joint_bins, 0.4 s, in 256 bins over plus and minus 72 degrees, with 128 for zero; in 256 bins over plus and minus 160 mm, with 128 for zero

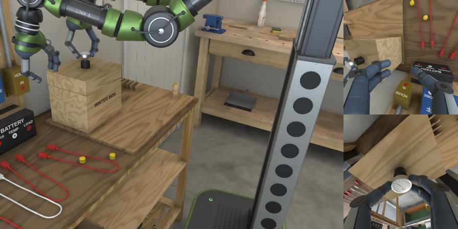R joints -29 53 42 26 -64 157, 671 182 269, -19 12 -97, -63 -78 3, 32, tips 0 -25 144, 12 25 146, -12 24 146. L joints 21 41 66 -9 -93 -127, 676 406 271, -2 -42 -91, 29 87 -41, 41, tips 0 30 145, 12 -29 146, -12 -28 146. Torso joints 753. Base. Camera 70 1191 642, 22 -86 -47, -96 -28 7

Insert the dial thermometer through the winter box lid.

128 129 123 129 132 126 35 128 128 128 128 128 128 128 128 128 128 128 128 128 128 128 83 128 128 128 128 128 128 128 128 128 128 128 128 128
